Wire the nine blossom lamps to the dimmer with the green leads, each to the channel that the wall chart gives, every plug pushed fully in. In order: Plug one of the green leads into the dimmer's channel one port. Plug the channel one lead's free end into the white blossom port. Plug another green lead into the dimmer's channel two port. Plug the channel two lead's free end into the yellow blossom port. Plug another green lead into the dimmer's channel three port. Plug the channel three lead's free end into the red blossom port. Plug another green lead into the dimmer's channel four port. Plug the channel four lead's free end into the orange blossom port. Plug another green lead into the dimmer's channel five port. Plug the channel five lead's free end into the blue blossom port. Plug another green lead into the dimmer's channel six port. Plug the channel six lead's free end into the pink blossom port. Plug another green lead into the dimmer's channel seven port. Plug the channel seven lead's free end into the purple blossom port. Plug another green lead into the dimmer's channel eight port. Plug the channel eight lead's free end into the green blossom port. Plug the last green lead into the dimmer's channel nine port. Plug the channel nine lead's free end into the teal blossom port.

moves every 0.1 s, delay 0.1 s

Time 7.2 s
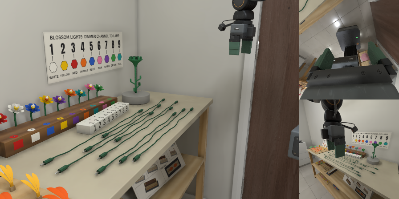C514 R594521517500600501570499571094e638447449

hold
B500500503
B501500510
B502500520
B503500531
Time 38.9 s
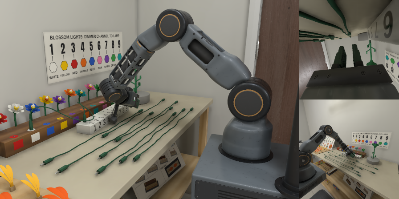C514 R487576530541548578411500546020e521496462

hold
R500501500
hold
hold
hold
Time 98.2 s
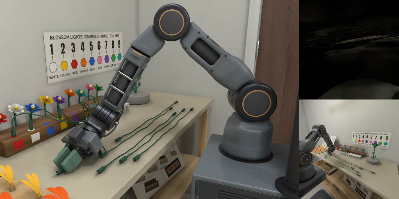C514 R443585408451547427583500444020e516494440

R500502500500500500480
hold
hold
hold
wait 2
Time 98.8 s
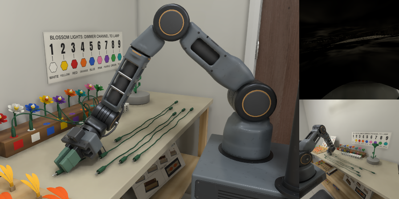C514 R442585408450547427583501444010e516494440

hold
hold
R501495500500499499500
R500486503501497498500
R497472511504492497500
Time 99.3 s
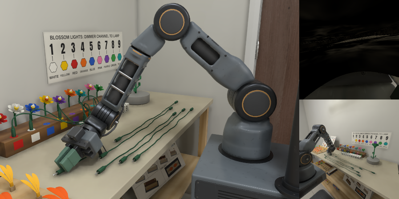C514 R443583408452548426584500446010e517492440

R495464521508485496500
R493462532513478495500
R492465540516474494500
R491469545518472495500
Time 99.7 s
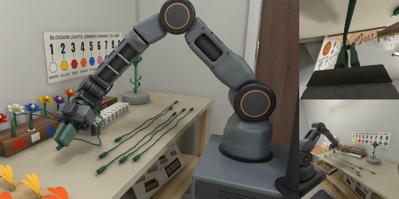C514 R440567421478563426596501472010e520490445

R492474545519471497500
R493478545520470499500
R494481545520470501500
R495484544519470503500
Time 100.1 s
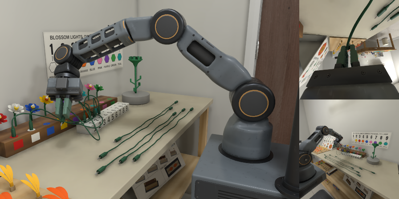C514 R437557440508583444599501515010e513499449

R495485543519470505500
R496487544518470507500
R497488544517470509500
R498489544516470512500
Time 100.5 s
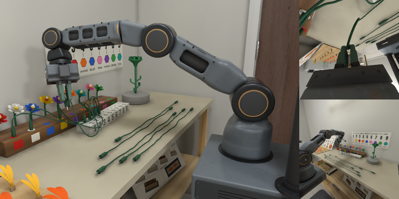C514 R435551459517595474583500556010e508506451

R499491544515469514500
R501492545514469515500
R501494546512470516500
R501496546510470518500
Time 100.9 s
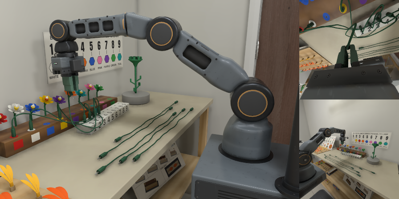C514 R435548476504600497556501583010e512501453

R502499548508469519500
R503503548506469520500
R503508549504470520500
R503518546501472519500
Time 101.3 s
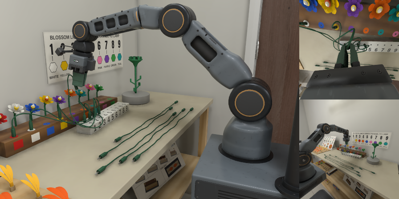C514 R436549499473596502508500600010e524491460

R503529543500473518500
R502538532499481514500
R501538518499489508500
R500530507500495504500
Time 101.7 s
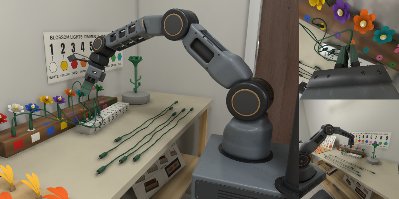C514 R437563512456589490479500598010e525496470

R501518502
R501509500
R500504500
hold
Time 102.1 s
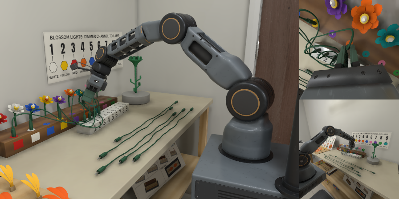C514 R437568513455589490477500597010e524497471

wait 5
R499501500
R499502500499500501500
R499503500
R500503500500500500500
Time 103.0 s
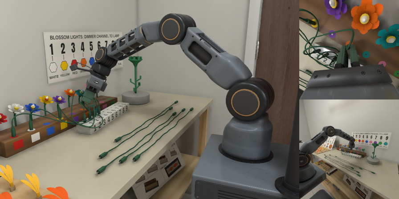C514 R437569513454588489477500597010e524498471

R500504500
R500505500
R500506500
R500505500
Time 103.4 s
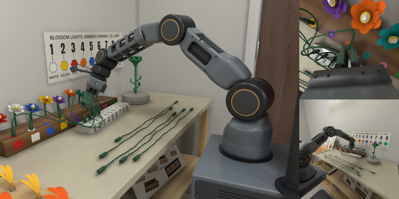C514 R437570513454588489477500597010e523499471

R501506500
R501506500
R500507500
R501507500
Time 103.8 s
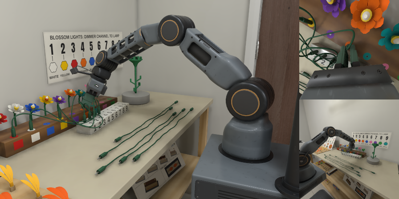C514 R437572513454588489477500597010e523499472

R501508500
R501509500
R500509500
R500508500
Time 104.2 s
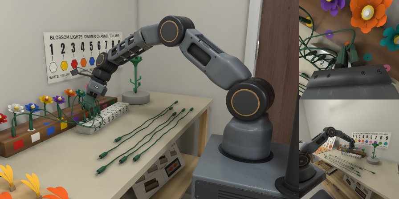C514 R437574513453588489477500597010e523499472

hold
hold
R500504500
R501501500500500498514
R501500500500500499510
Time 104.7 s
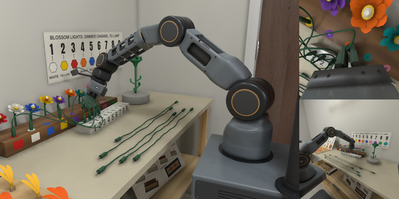C514 R437573513454588489477500597010e523499472

hold
hold
hold
hold
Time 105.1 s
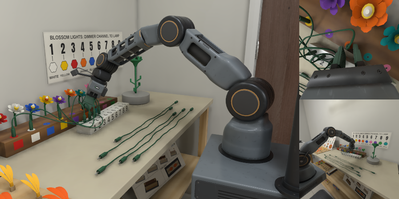C514 R437574513454588489477500597020e523499472

hold
hold
R503494501500499499500
R507488502501498497500
R515482507503495491500
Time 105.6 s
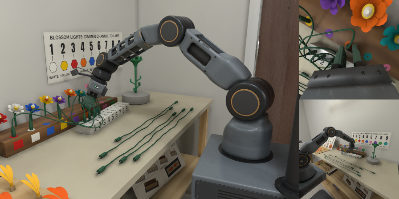C514 R438572513455589489476500597020e524498471

R523482511505490483500
R530485517508486476500
R535492521511484473500
R538498524513484472500
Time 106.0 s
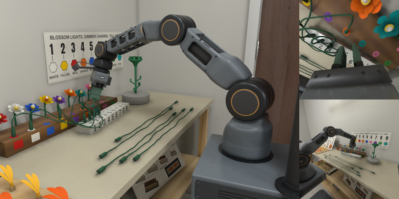C514 R448565519482598493461499592020e523500473

R541501526514484473500
R543503527515484475500
R546503528516485477500
R548504529516486480500
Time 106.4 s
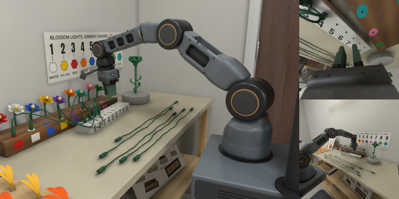C514 R466565530518597514441500581020e523500473

R549505530516487482500
R550505530516488483500
R551505530516488484500
R551505529515489486500
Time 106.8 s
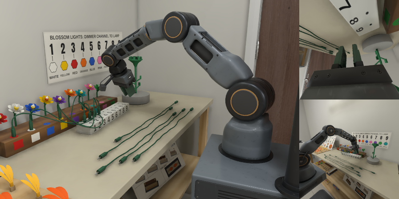C514 R487567542537583541427500568020e529494472

R551506528515489488500
R553507529515489489500
R551507529515490490500
R552508529514491491500
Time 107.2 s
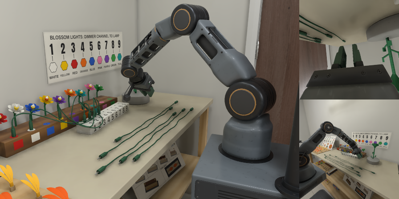C514 R509570555542565563417500556020e537489474

R550508527512492492500
R545510524510494494500
R535511519507496496500
R522511511
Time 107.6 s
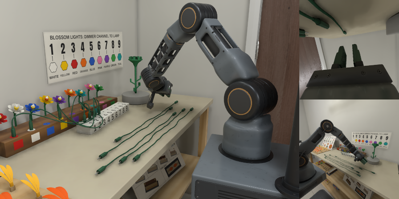C514 R528573566541549577412500547020e543490479

R511511505501499499500
R504507501
R502504500
R501501500
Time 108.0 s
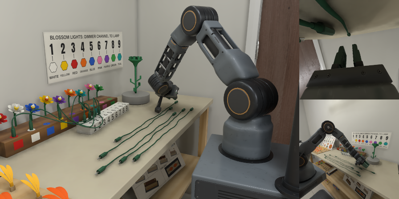C514 R533577568540547578411500545020e543491481

hold
hold
R503501506
R506502513
